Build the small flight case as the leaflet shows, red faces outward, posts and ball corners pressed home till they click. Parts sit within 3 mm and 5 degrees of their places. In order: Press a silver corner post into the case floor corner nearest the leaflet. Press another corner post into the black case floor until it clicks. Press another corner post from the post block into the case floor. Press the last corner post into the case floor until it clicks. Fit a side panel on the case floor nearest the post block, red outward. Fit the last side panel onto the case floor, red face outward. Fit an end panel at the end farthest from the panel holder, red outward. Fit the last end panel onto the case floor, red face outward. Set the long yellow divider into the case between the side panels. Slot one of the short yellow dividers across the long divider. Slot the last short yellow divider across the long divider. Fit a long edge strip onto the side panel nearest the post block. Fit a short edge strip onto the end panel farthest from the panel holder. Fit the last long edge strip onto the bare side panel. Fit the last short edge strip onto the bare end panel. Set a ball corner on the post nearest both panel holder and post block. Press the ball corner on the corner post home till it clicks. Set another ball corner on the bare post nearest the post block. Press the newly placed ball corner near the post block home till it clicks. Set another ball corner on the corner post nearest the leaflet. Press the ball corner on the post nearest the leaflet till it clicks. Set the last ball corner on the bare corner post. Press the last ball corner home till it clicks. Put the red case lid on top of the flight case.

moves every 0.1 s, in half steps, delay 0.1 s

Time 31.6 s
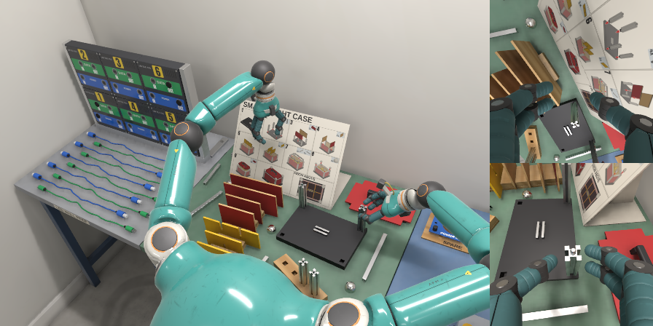C540 R563742477443568547558493581033t500474646i512524647m488524646e605688376 L495716541499600501586500550044t500532645i512470646m488470646e437678498

R487454479502480479500
R475462477504468469500
R468466474503458462500
R463470469502452460500
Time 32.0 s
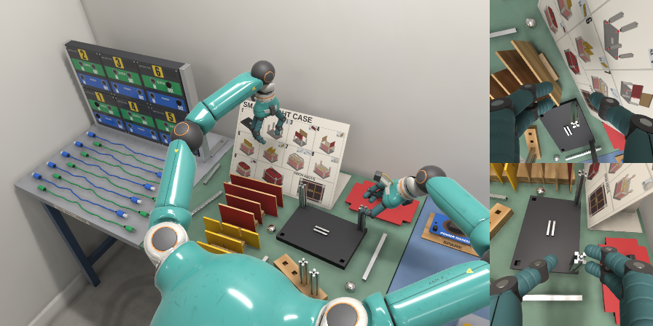C540 R560733472449577538540482590033t500474646i512524647m488524646e603681377 L495716541499600501586500550044t500532645i512470646m488470646e437678498

R459478468501448461500
R460488466498446462500e480468533
R460494466495444465500e477466536
R461498469494442467500
